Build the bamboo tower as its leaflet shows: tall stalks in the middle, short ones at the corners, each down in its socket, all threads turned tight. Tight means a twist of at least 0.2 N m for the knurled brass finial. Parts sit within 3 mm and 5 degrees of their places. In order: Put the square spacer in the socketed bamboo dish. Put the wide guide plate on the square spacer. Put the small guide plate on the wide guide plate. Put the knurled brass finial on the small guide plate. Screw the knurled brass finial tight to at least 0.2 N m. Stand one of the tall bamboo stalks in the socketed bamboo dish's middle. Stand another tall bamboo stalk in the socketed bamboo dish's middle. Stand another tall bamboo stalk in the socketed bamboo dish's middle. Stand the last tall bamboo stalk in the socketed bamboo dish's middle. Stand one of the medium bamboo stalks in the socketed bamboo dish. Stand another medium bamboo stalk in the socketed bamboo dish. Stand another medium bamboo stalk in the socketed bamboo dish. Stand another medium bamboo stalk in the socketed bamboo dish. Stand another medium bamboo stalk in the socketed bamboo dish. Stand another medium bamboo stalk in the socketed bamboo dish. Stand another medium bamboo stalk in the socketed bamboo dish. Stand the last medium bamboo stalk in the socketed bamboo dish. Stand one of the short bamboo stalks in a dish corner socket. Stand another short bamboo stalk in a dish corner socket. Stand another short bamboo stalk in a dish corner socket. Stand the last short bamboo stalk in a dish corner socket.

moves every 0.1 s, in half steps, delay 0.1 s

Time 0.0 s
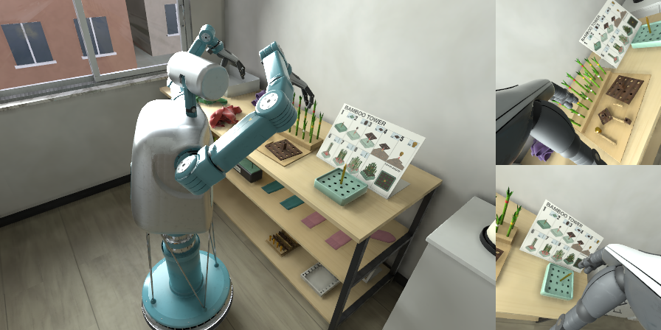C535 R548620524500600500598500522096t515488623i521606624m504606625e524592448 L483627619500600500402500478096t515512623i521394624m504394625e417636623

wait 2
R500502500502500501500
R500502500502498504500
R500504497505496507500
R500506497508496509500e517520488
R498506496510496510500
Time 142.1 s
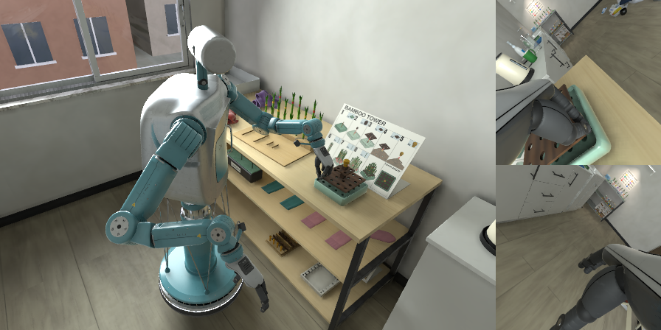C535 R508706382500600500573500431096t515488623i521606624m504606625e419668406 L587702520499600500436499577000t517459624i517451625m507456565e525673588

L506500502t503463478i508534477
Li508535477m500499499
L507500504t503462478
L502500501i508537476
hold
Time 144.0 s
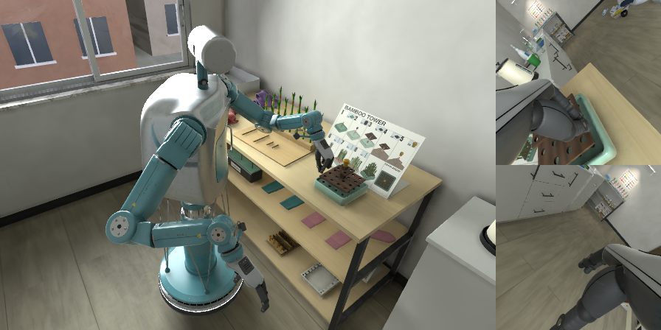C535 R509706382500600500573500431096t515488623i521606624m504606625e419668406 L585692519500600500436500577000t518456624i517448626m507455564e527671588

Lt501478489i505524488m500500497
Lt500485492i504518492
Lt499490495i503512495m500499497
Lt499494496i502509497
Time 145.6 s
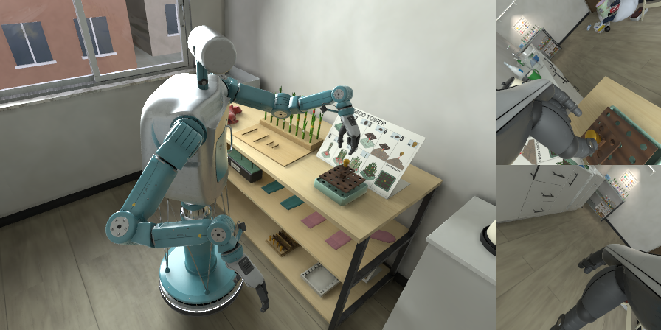C535 R509706382499600500573500431096t515488623i521606624m504606625e419668406 L608665520497600501453498588027t515482624i515424626m507457574e543644576

L517536501499504494500
L506528502t500499500i500501499
L502516501
L500508500
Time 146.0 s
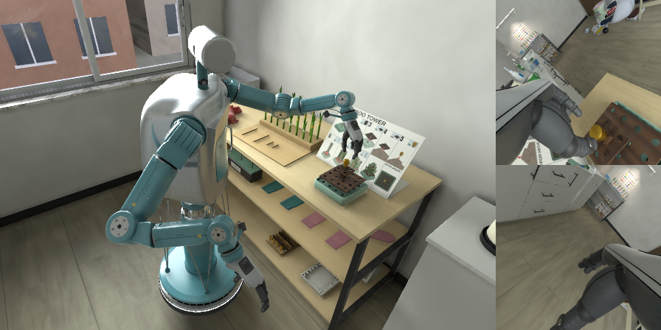C535 R509706382500600500573500431096t515488623i521606624m504606625e419668406 L611671520500600500455500589025t515481624i515425625m507457574e543644574

hold
hold
L500514500t500498500i500501500
L499528502t500496500i500503500
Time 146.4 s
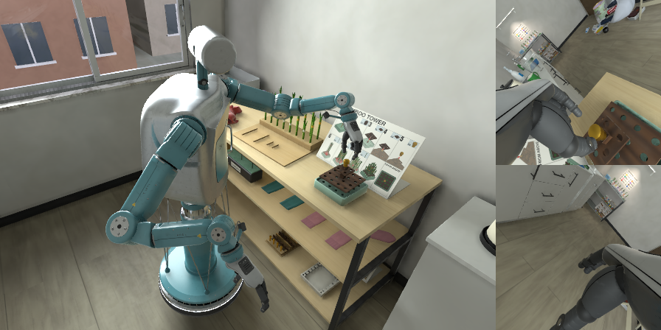C535 R509706382500600500573500431096t515488623i521606624m504606625e419668406 L611671520500600500455500589025t515481624i515425625m507457574e543645574

L499534502t501484497i501515497m500500498
L497532500t500498500i500502500m499500500
L497526500t501488497i501511498m500500499
L500518500t499507502i499494502m500500501
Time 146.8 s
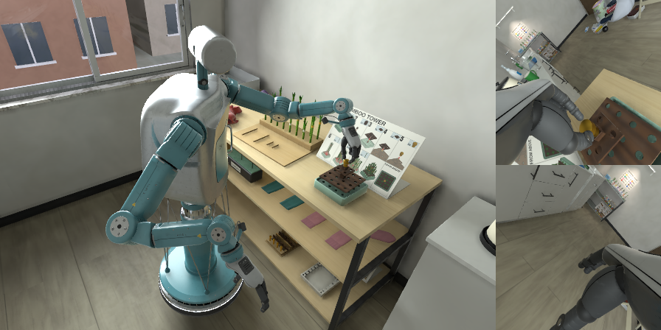C535 R509706382500600500573500431096t515488623i521606624m504606625e419668406 L611678520500600500455500589013t516473623i516433624m506457574e542648575

L500510500t499506501
Lt499508501i499493501
Lt500503500i500498500
hold
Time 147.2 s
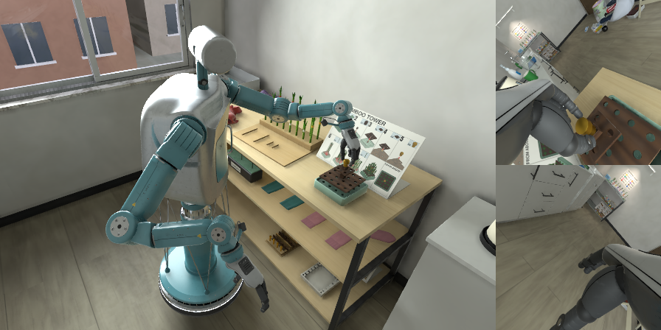C535 R509706382499600500573500431096t515488623i521606624m504606625e419668406 L611680520500600500455500589021t515479624i515428625m506457574e542649575

Lt500495500i500503500
Lt500494500i500505500
Lt500494500
Lt500495500i500505500
Lt500496500i500505500
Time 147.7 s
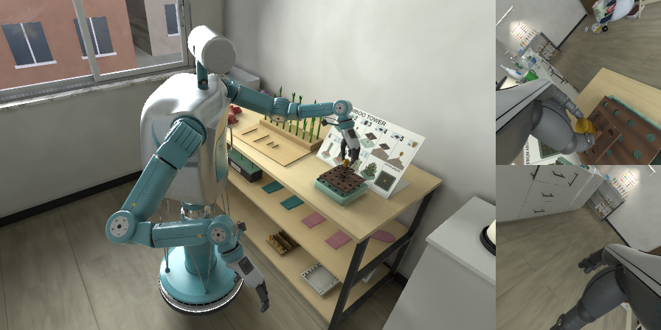C535 R509706382500600500573500431096t515488623i521606624m504606625e419668406 L611680520500600500455500589014t515474624i515432625m506457574e542649575

Lt500501500i500505500
Lt501493498i501507498
Lt502477492i503521492m500500497
Lt504464484i506533484
Lt505461481i507536481m500500497
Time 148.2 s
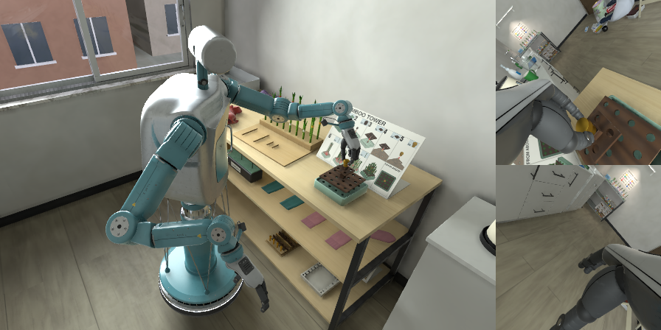C535 R509706382499600500573500431096t515488623i521606624m504606625e419668406 L611680520500600500455500589010t515472624i515436625m507457574e542649575

L500498500498498499500t505461482i507536481m500500497
L500498500498492499500m500500497
L498498499500486500500m500500497
L498498499500482500500m500500497
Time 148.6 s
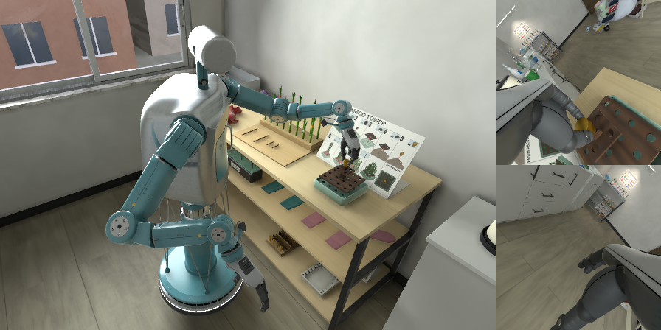C535 R509706382499600500573500431096t515488623i521606624m504606625e419668406 L611680521500600500453501588009t515470624i516437625m507457570e541650576

L501498498500482500500
L501498498500480500500m500500497
L501498498500480500500
L502498501500480500500i506536481m500500497
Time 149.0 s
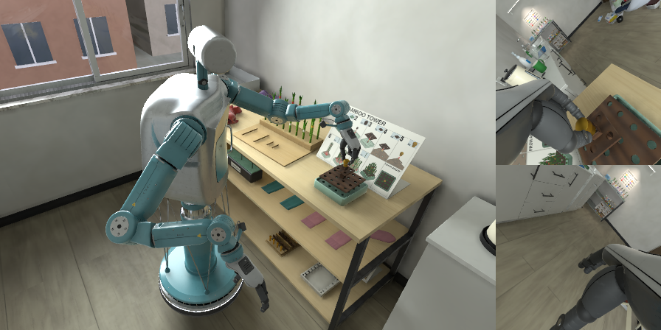C535 R509706382500600500573500431096t515488623i521606624m504606625e419668406 L610680520500600500442500581009t512470624i516437625m507456566e540652576

L502498501500482500500t510461481m500499498
hold
hold
L502498501501498498500
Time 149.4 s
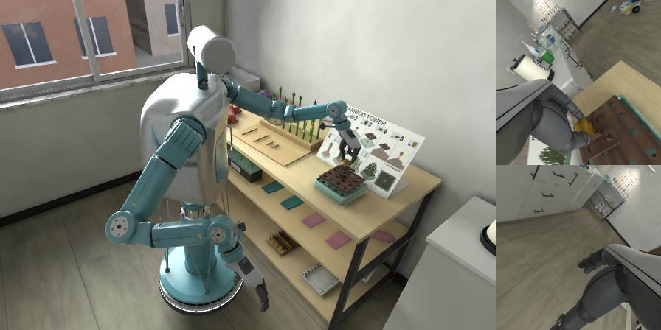C535 R509706382500600500573500431096t515488623i521606624m504606625e419668406 L610680520500600500433500574009t510470624i517437625m507456564e539654577

hold
Lt513461481m500499499
L502498501500498500500
L502498501500492500500
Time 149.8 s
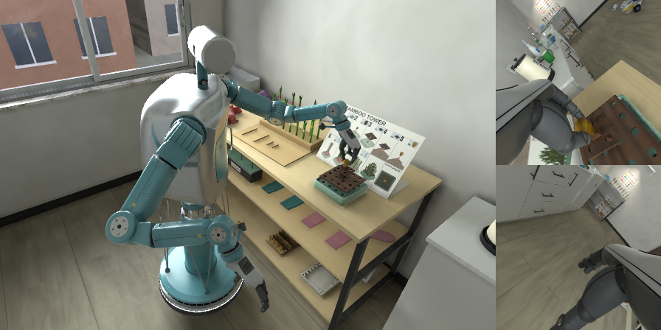C535 R509706382500600500573500431096t515488623i521606624m504606625e419668406 L610680520500600500432500574009t510470624i517437625m507455563e539654577

L502498501500486500500
L502498501500488500500
hold
Lt515461481
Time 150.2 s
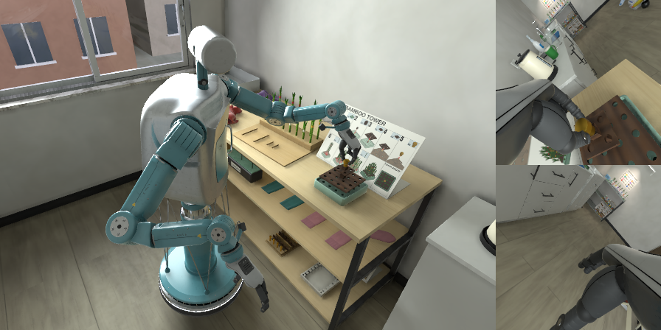C535 R509706382500600500573500431096t515488623i521606624m504606625e419668406 L610680520500600500428500569009t510470624i517437625m507455563e539655577

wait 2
L502498501500494500500t516461480
L502500501500490500500
L502500501501490498500
hold
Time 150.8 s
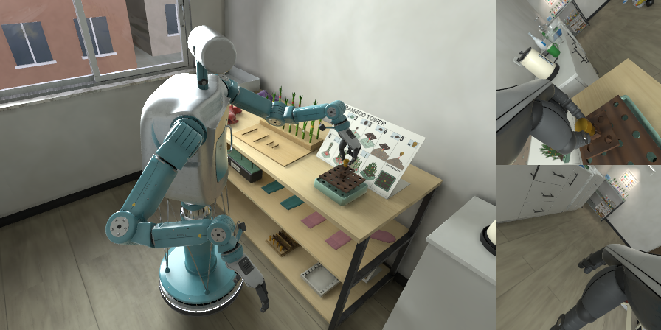C535 R509706382500600500573500431096t515488623i521606624m504606625e419668406 L610680520500600500426500567009t510470624i517437625m507455563e539655577

L502498501500498500500t517461480
hold
hold
hold
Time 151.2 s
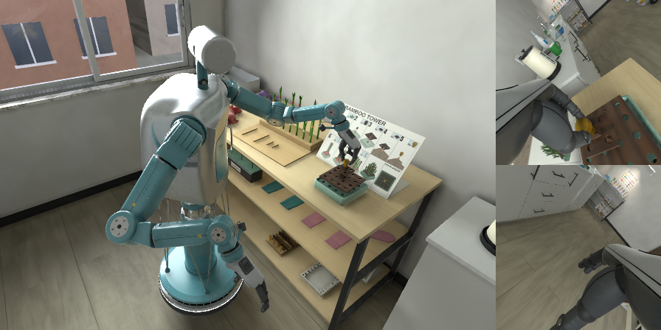C535 R509706382499600500573500431096t515488623i521606624m504606625e419668406 L611680520500600500425500566009t513470624i517437625m507455563e539655577

Li506535482
hold
hold
L497498495t505462481
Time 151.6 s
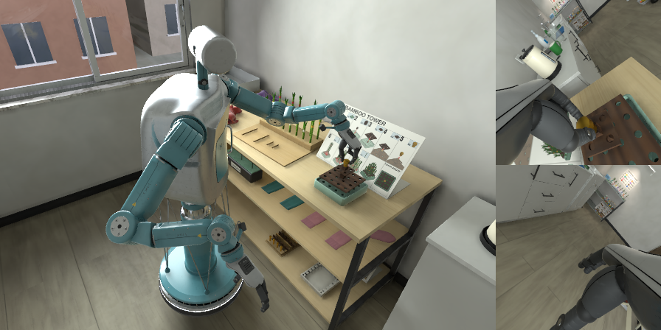C535 R509706382499600500573500431096t515488623i521606624m504606625e419668406 L611680521500600500425500566009t521470624i515437625m507455562e539655577

hold
hold
L498500499500500500500
Lt502462482
hold
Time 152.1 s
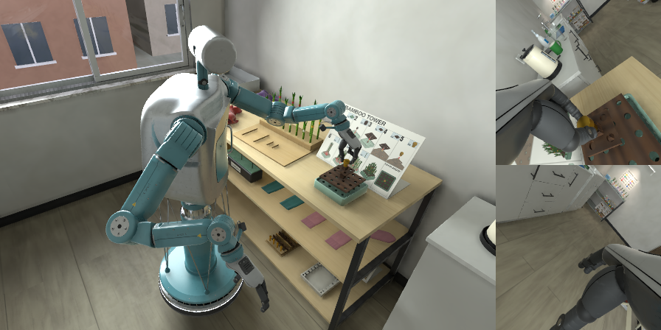C535 R509706382499600500573500431096t515488623i521606624m504606625e419668406 L611680521501600500424500565009t523470624i515437625m507455562e539655577

hold
L500500500
Lt501462482
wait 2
Lt499472489i505526489
Lt499492498i501508498
Lt500501500i500499500
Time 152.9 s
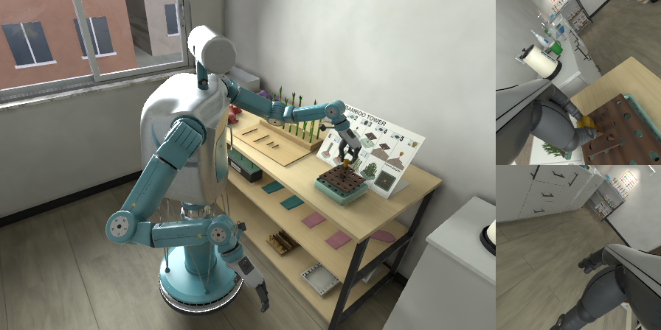C535 R509706382500600500573500431096t515488623i521606624m504606625e419668406 L611680521500600500424500565009t522470624i515437625m507455562e539655577

Li500499500
Lt500501500i500499500
Lt500502500i500498500
Lt499507500i500494500m500500502
Lt496508500i500493500m500501505
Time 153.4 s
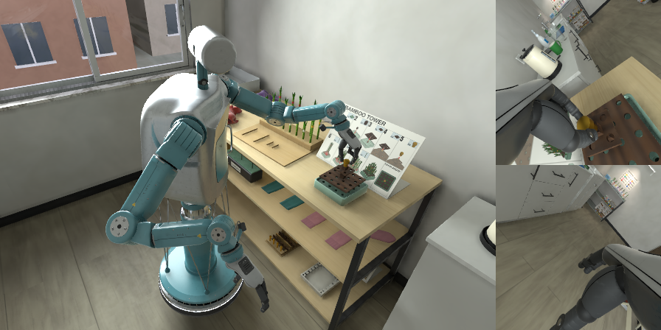C535 R509706382500600500573500431096t515488623i521606624m504606625e419668406 L611680521500600500424500565014t522473624i515434625m507455562e539655577

Lt495505500i500496500m500501506
Lt495501500m500500506
Lt497499500i500501500m500500506
Lm499501505
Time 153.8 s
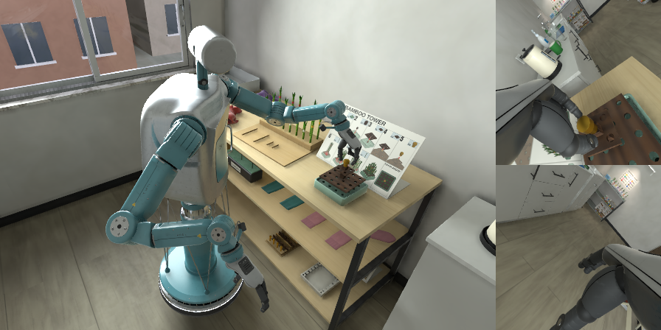C535 R509706382500600500573500431096t515488623i521606624m504606625e419668406 L611680521500600500424500565023t517479624i515428625m507456568e539655577

Lt499499500m499500502
Lm500500502
hold
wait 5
L497500495
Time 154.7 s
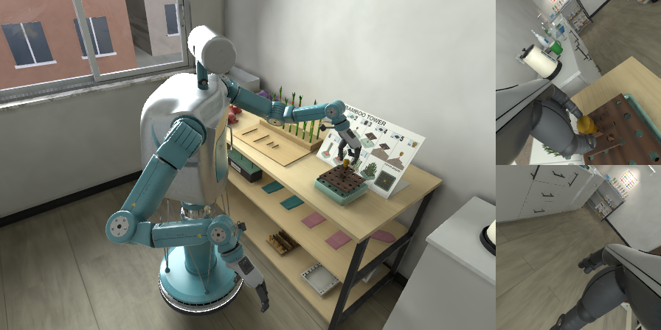C535 R509706382500600500573500431096t515488623i521606624m504606625e419668406 L611680521500600500424500565021t515478624i515428625m507456574e539655577

L493500489
L494500492
hold
L500500500
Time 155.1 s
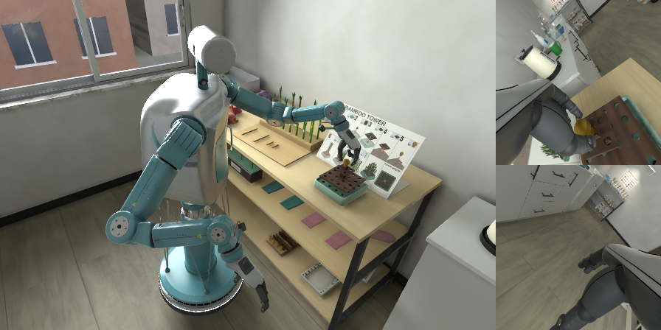C535 R509706382500600500573500431096t515488623i521606624m504606625e419668406 L610680520500600500424500565021t515478624i515428625m507456574e539656577

hold
Lt500497500i500503500
Lt500495500i500505500
Li500505500
Lt499496500i500505500
Lt499496500i500505500
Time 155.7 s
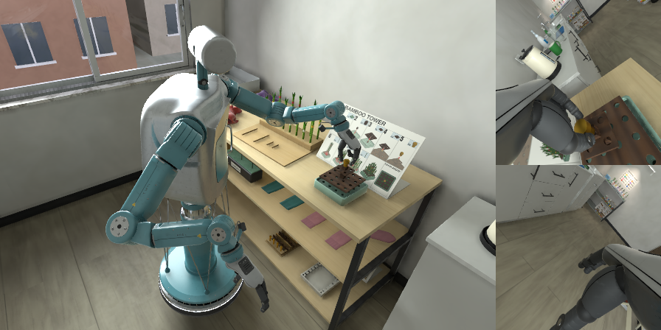C535 R509706382500600500573500431096t515488623i521606624m504606625e419668406 L610680520500600500424500565015t516474624i515432625m507456574e539656577

Lt499500500i500505500
Lt500499500i500502500
L500500500t501489497i502511497m500500499
Lt502478493i503520492m500500497
Lt503471489i505527488
L500500500500498500500m500500497
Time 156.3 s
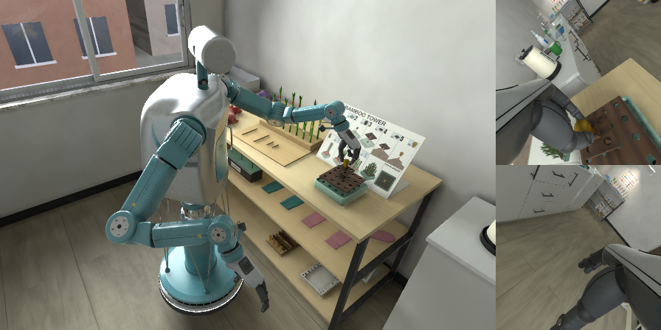C535 R509706382499600500573500431096t515488623i521606624m504606625e419668406 L610680520500600500424500565010t515471624i515437625m507456573e539656577

L500498500500484500500i505527489m500500497
L502498501500468500500t503472490m500500497
L502498501500462500500m500500497
L502500501500460500500
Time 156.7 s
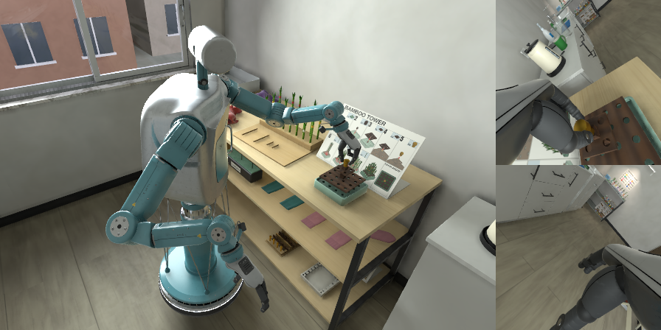C535 R509706382499600500573500431096t515488623i521606624m504606625e419668406 L610680520500600500417500556009t514471624i516438625m507456569e538657576

L502500501500460500500t506472489m500500497
L502500501500460500500
L502500501500460500500t508472489m500500497
L502500501500460500500
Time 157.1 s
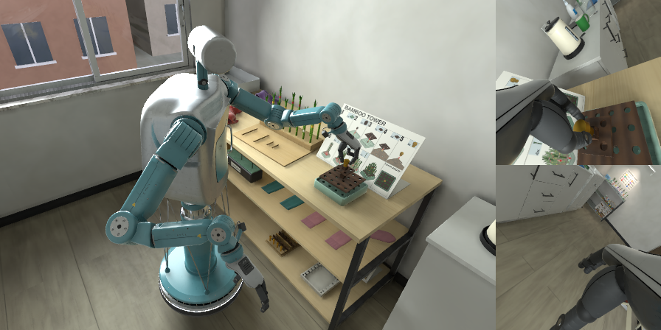C535 R509706381499600500573500431096t515488623i521606624m504606625e419668406 L610680519500600500405500530009t512471624i516438625m507456566e537658573

L500500503500470500500m500499498
L500498503501480498500
L500500500503486500500
L500500500502488501500
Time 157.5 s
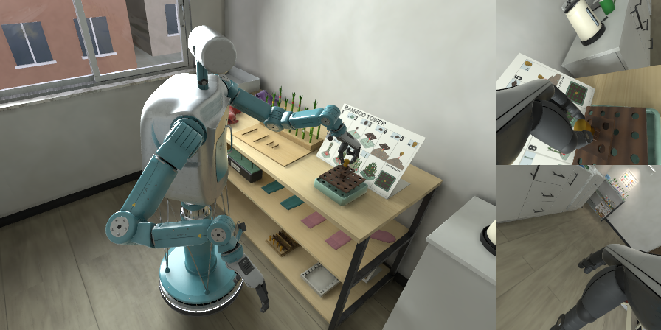C535 R509706381499600500573500431096t515488623i521606624m504606625e419668406 L611680520501600500400501508010t514471624i516438625m507455563e537658570

L499500502500488500500
L499500502500484500500
L500500500500476500500
L500500500500466500500
